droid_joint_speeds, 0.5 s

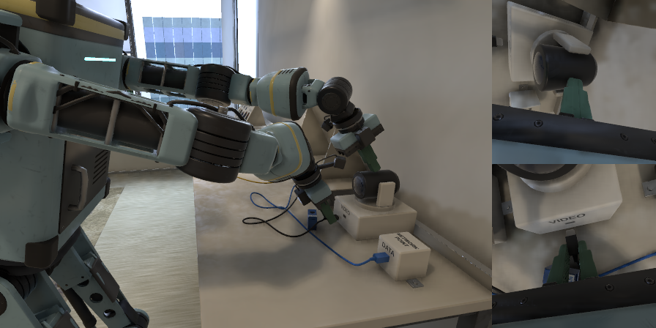R joints 86 1 -96 56 -129 57 -117, 628 24 39, 50 7 -87, 10 -99 -2, 15. L joints 94 -8 -71 25 49 -61 -45, 736 30 170, 54 -3 -84, 83 16 53, 0. Torso joints 489. Base. Camera 351 -664 417, 9 95 -31, 100 -9 -1

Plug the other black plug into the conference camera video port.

[0.00, -0.05, 0.01, -0.14, 0.03, -0.04, -0.07, 1.00, 0.01, -0.03, 0.01, -0.06, 0.01, 0.02, -0.03, 1.00, 0.000, 0.000, 0.000, 0.000]
